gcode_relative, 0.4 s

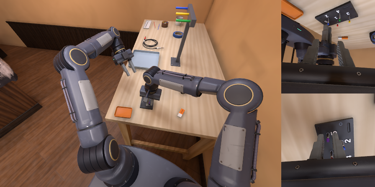R 421 146 36, 0 0 -100, -15 99 0, 16. L 493 299 164, -30 -64 -71, 90 -43 0, 36. Camera 42 33 627, 56 26 -79, 41 -91 0

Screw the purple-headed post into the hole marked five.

T1 G91 G1 X-0.2 Y0.6 Z0.1 A-0.1 B0.1 C29.6 S16.0
